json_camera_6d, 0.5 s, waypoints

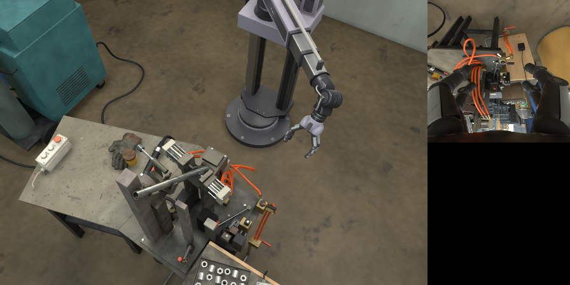R 358 15 1564, -37 75 55, 72 61 -34, 93, tips 18 -55 146, 18 54 147, -18 54 147, -18 -54 147. Camera 2271, -1 -52 -85
{"arm": {"position": [0.358, 0.015, 1.564], "rotation": [0.588, -0.269, 0.763, 0.719, 0.606, -0.340], "gripper": 0.093, "thumb": [0.018, -0.055, 0.146], "index": [0.018, 0.054, 0.147], "middle": [-0.018, 0.054, 0.147], "ring": [-0.018, -0.054, 0.147]}}

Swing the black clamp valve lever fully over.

{"arm": {"position": [0.283, 0.076, 1.481], "rotation": [0.526, -0.018, 0.850, 0.651, 0.652, -0.389], "gripper": 0.095, "thumb": [0.018, -0.055, 0.146], "index": [0.018, 0.055, 0.147], "middle": [-0.018, 0.055, 0.147], "ring": [-0.018, -0.055, 0.147]}}
